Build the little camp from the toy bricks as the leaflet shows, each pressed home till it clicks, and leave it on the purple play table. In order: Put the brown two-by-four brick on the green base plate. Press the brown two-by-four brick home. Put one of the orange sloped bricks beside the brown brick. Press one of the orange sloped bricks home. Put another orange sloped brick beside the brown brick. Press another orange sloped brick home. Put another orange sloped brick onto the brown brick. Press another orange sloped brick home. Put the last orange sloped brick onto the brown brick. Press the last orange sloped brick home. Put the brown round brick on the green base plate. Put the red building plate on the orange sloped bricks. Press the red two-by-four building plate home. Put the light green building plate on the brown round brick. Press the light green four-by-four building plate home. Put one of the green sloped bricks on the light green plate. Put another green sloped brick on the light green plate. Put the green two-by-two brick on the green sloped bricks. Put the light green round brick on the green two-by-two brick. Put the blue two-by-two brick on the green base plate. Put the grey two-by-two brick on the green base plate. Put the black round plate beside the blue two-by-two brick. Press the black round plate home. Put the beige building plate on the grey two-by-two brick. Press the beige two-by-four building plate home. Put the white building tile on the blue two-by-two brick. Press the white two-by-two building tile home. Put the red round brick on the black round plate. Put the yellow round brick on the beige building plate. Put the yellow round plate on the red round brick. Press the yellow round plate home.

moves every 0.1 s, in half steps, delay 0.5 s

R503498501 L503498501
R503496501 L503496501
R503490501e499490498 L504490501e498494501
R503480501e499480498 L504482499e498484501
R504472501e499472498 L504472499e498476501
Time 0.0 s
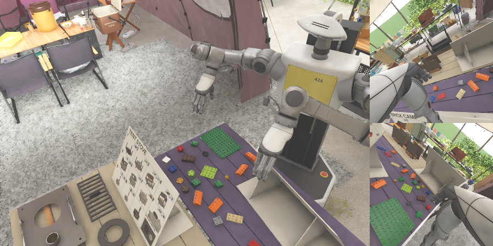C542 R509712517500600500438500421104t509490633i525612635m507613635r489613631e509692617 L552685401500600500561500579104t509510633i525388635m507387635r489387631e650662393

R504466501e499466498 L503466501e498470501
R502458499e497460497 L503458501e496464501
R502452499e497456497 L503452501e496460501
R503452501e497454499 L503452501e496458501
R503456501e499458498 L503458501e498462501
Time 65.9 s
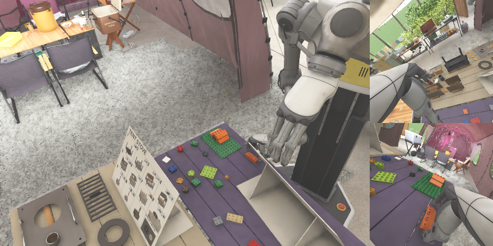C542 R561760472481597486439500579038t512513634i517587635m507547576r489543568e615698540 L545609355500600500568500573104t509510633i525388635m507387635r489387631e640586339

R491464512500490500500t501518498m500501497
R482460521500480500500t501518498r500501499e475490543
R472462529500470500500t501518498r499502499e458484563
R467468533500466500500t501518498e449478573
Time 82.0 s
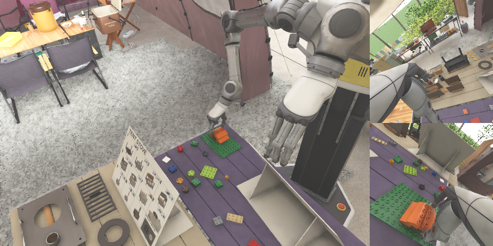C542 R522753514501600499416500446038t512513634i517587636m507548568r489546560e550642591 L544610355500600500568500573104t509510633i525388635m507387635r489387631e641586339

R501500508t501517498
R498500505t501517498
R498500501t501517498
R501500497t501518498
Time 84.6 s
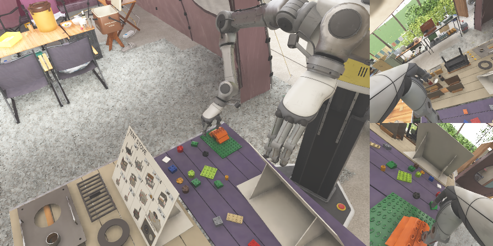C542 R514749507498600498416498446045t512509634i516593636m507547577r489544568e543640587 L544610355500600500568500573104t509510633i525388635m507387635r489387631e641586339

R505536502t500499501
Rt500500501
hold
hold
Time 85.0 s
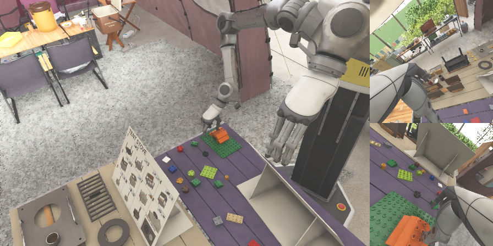C542 R514750507499600499416499446044t512509633i516593636m507547580r489544571e543642587 L545609355500600500568500573104t509510633i525388635m507387635r489387631e641586339

Rt500500502
R505530502
R505512502t500499502
R505492502
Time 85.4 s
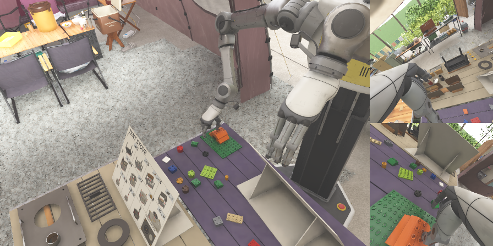C542 R514751507502600501416502445045t512509633i516593636m507547580r489544571e541642585 L545610355500600500568500573104t509510633i525388635m507387635r489387631e641586339

R503474497e517496513
R500460489494502508500e500484506
R487460462495510504500e483496489
R473470433494516500500t500495499i500499500r500500501e474524469
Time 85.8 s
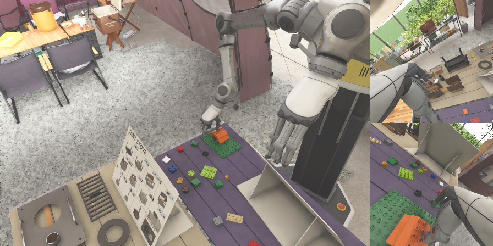C542 R514751507503600502416503446044t512510634i516593636m507547580r489544571e541641585 L545610355500600500568500573104t509510633i525388635m507387635r489387631e641586339

R463482413493520498500t500499499i500495500e470544456
R460492408493522498500t501503499i500492500e473558446
R459498406493522498500t502508500i500490500e476564438
R461500408493522498500t502510500i500495500e479566433
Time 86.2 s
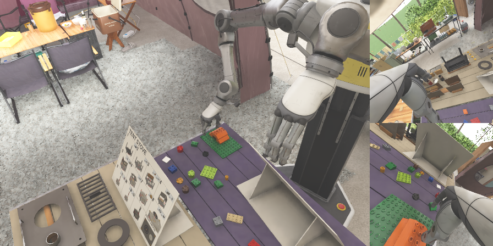C542 R513745506499600499415499447045t512508635i516593636m507547580r489544571e542639587 L544609356500600500568500573104t509510633i525388635m507387635r489387631e641586339

R463502407491522499500t502510500i500496500e481568428
R463502407491524499500t499500500i500496500e484566423
R463502405491524499500t500504500i501490499m500500498r500500498e488566417
R465502404491526499500t500499500i499500500m500500501r500499500e492564412
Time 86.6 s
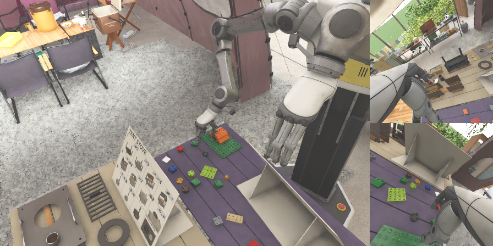C542 R505742488500600494408498461042t512509634i516586636m507547580r489544571e536647579 L544610355500600500568500573104t509510633i525388635m507387635r489387631e641586339

R466504404491526499500t500503500i499503500m500500501e495562406
R469502405490526501500t500502500r500500501e498556403
R472504408490524501500e500550403
R474504414490524501500t500502500e502544404
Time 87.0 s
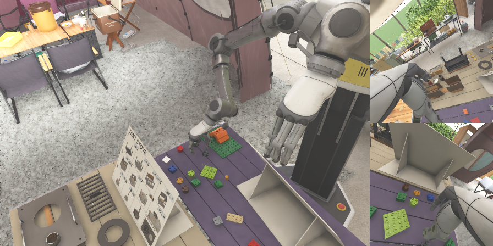C542 R496743468501599487403498477031t513516634i517580636m507547580r489544571e532660564 L545609356500600500568500573104t509510633i525388635m507387635r489387631e641586339

R479502429492520501500
R484500448494514502500
R493500473
hold
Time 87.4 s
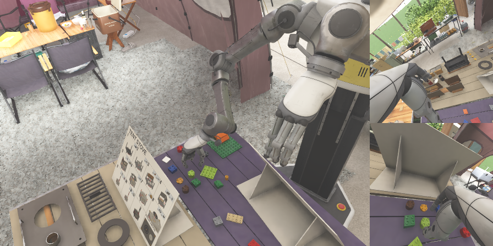C542 R489744450499598481400498493029t513519634i516580636m507547580r489543571e531673546 L544610355500600500568500573104t509510633i525388635m507387635r489387631e641586339

hold
hold
hold
hold
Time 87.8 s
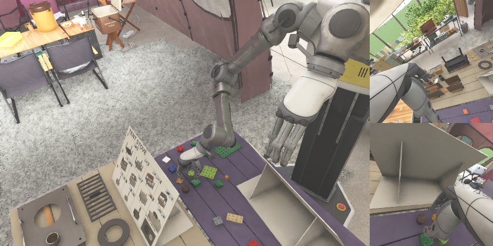C542 R484746433496597476400498508027t514521634i516581636m507547580r489543571e531680530 L544610355500600500568500573104t509510633i525388635m507387635r489387631e641586339

R492514494t500501500i500499500
R483530489499502498500t500502500i500498500
R483538487t500505499i500495499m500500499r500500499
R486540490499500498500t500501500i500499500m499500500r500499500
R492536496m500500501r500500501
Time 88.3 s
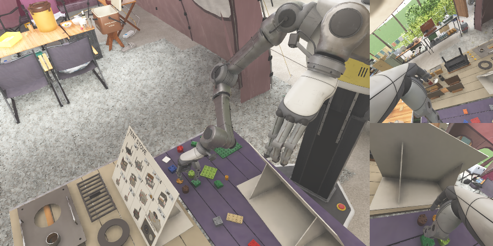C542 R484746433496597476400497508027t514521634i516581636m507547580r489543571e532680528 L545609356500600500568500573104t509510633i525388635m506387635r489387631e641586339

R500530500t500500501i500499500m500500501r500500501e502504482
R504520501t501504500i500495500
R503514501t501505500i500491500
R502506499t501506500i500495500
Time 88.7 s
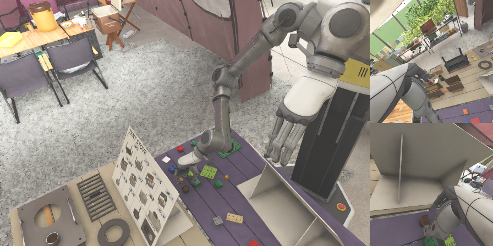C542 R481751431497597476400499509024t514523634i516579635m507547580r489544571e532681524 L545610355500600500568500573104t509510633i525388635m507387635r489387631e641586339

Ri500495500
R502498499t500503499i500496499r500500499
Rt500509497i501489497m500500497r500500497
Rt501515496i502484495
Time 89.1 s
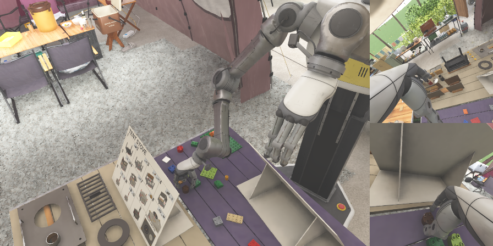C542 R479758431497597476400499509022t514524634i516577635m507547580r489543572e533683521 L545609355500600500568500573104t509510633i525388635m507387635r489387631e641586339

Rt501517495i502484495m500500496r500500497
Rt501517496i503484496m500500497r500500497
Rt501517496m500500497r500500497
Rt501516496i503484495m500500497r500500497
Rt501516496m500500497r500501497
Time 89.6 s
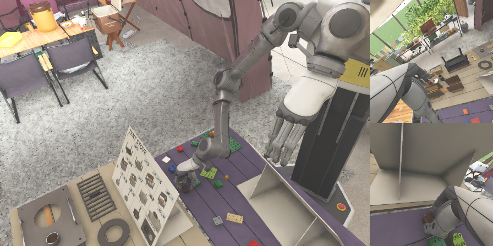C542 R479759431497597476400499509015t515528634i516571635m507547580r489543571e533683521 L545610355500600500568500573104t509510633i525388635m507387635r489387631e641586339

R503494501t501516496m500500497r500501497
R506478506t501516496m500500497r500501497
R513460514t501517495m500500497r500501497
R531450536500502500500t501517495m500500497
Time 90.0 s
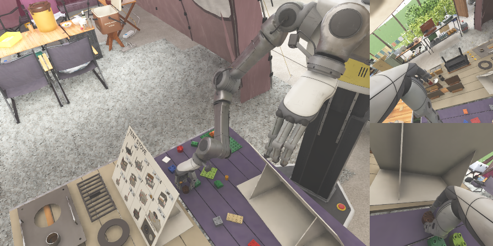C542 R479759431497597476400499509014t515529634i517571636m507547575r489543566e533683521 L545610355500600500568500573104t509510633i525388635m507387635r489387631e641586339

R549450557t501517495m500501498r500501499e504488566
R561454572500504500500t501516496m500501498r500502499e512486578
R567460578502504499500t501516496m500501499e519488580
R571468581502504499500t501516496e528490579
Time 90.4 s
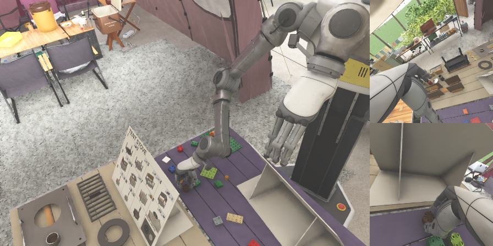C542 R480757431497597476400499509014t515529634i517570635m507547571r489545562e533683522 L544610355500600500568500573104t509510633i525388635m507387635r489387631e641586339

R573476581500504500500t501516496e531488578
R575490582500504500500t501517496i501484495e537488576
R577502581502504499500t501517496e544490572
R579510581501504497500t502517495e549490568
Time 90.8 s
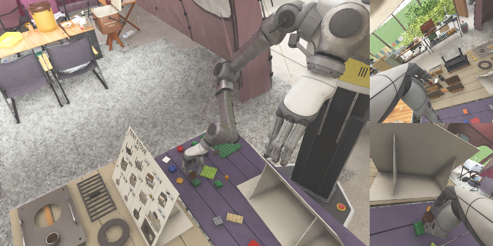C542 R490747443496597476401499511014t515529634i517570635m507548568r489547560e535680536 L545609356500600500568500573104t509510633i525388635m507387635r489387631e641586339

R579512581499504498500t502517495e551486567
R580514582500504500500t502517495e552484564
R577514581500504500500t502517496e553482560
R576516579500504500500t502517496e554480557
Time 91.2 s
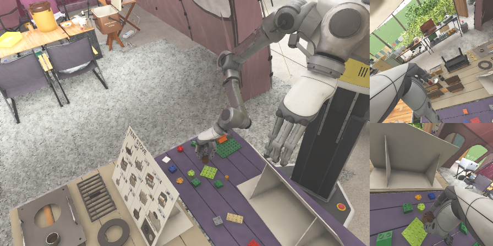C542 R505743460495597476401499514015t515528634i516570635m507549568r489547560e542678553 L545610356500600500568500573104t509510633i525388635m506387635r489387631e641586339

R574518578500506500500t502517496e554478553
R567524570t502517496e549480544
R556528559502504499500t502517495e543486532
R536532536t501517495e528498514
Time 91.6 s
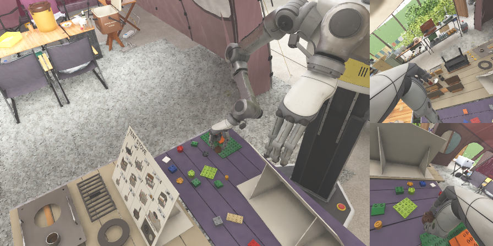C542 R522745477495597476401499517015t515529634i516570635m507549568r489547560e553675568 L545610356500600500568500573104t509510633i525388635m507387635r489387631e641586339

R516530516t501517495e513506500
R506518504t501517496
Rt501517496
Rt501517496
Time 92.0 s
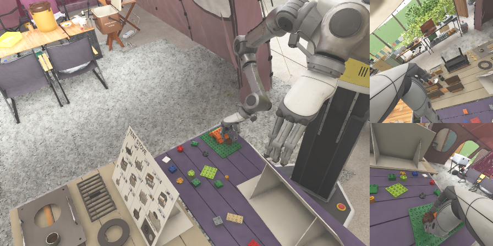C542 R536750492494597476402499520015t515528634i516570635m507549568r489547560e564670580 L545609356500600500568500573104t509510633i525388635m507387635r489387631e641586339

Rt501517495
R504500499t501517495
R508500493498498501500t501517495
R513500489498496501500t501517496
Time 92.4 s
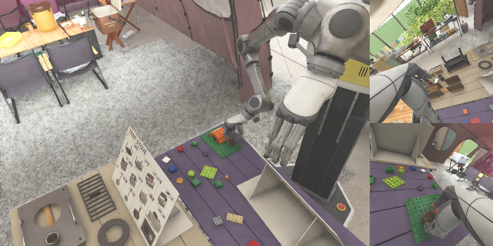C542 R539755496494597477402499521015t515528634i516570635m507549568r489547560e569670581 L544610355500600500568500573104t509510633i525388635m507387635r489387631e641586339

R512500492501496502500t501517496
R506498498501498502500t501517496
R503498501t501517495
Rt501517495
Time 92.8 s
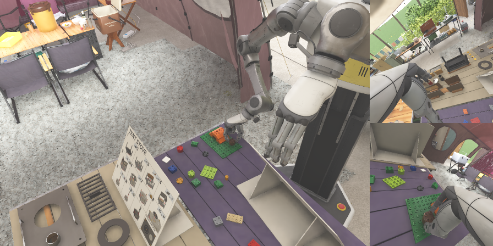C542 R539755495494597477402499521015t515529634i516570635m507549568r489547560e569670581 L545610356500600500568500573104t509510633i525388635m507387635r489387631e641586339

Rt501517495
R502498499t501517496
R502500499t501517496
R502504499t501517496
